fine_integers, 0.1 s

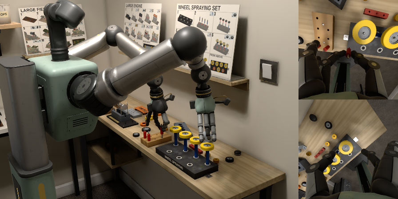R 502 -314 174, 8 -10 -99, -71 -71 2, 67, tips 0 -43 145, 23 99 133, 0 42 147, -23 102 129. L 464 -48 119, 13 1 -99, 0 -100 -1, 9, tips 0 14 144, 23 -78 145, 0 -12 146, -23 -83 143. Base. Camera -371 -1229 718, 52 80 -31, 83 -56 -5
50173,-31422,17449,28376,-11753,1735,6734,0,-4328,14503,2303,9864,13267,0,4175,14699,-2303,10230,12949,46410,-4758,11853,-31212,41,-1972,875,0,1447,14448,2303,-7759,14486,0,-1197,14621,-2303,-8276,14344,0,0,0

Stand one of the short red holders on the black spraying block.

50169,-31377,17431,28375,-11748,1733,6791,0,-4366,14504,2303,10205,12926,0,4190,14695,-2303,10236,12974,45589,-9670,11269,-31267,44,-1993,0,0,657,14110,2303,-7725,14501,0,139,14091,-2303,-8234,14369,-11,6,0
